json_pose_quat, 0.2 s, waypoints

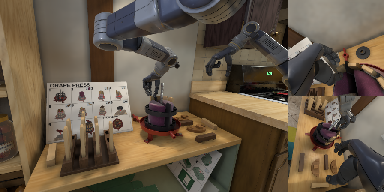R 388 -210 343, 0 0 -100, 50 87 0, 69, tips 15 4 124, 24 89 126, 6 88 125, -10 40 66, -21 39 59. L 560 82 211, 3 0 -100, -97 -26 -3, 27, tips 15 -25 124, 24 -67 125, 6 -67 125, -10 -42 60, -22 -40 54. Base. Camera -131 421 383, 90 -38 -23, -38 -92 4
{"right": {"position": [0.388, -0.210, 0.343], "rotation": [0.001, 0.257, 0.967, -0.001], "gripper": 0.069, "thumb": [0.015, 0.004, 0.124], "index": [0.024, 0.089, 0.126], "middle": [0.006, 0.088, 0.125], "ring": [-0.010, 0.040, 0.066], "little": [-0.021, 0.039, 0.059]}, "left": {"position": [0.560, 0.082, 0.211], "rotation": [0.012, -0.792, 0.610, -0.013], "gripper": 0.027, "thumb": [0.015, -0.025, 0.124], "index": [0.024, -0.067, 0.125], "middle": [0.006, -0.067, 0.125], "ring": [-0.010, -0.042, 0.060], "little": [-0.022, -0.040, 0.054]}, "base": [0.000, 0.000, 0.000]}

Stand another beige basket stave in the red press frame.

{"right": {"position": [0.387, -0.210, 0.343], "middle": [0.006, 0.089, 0.125], "little": [-0.021, 0.039, 0.060]}, "left": {"position": [0.549, 0.118, 0.221], "rotation": [0.013, -0.826, 0.564, -0.012], "gripper": 0.026, "thumb": [0.015, -0.026, 0.124], "ring": [-0.011, -0.041, 0.063], "little": [-0.022, -0.040, 0.057]}}
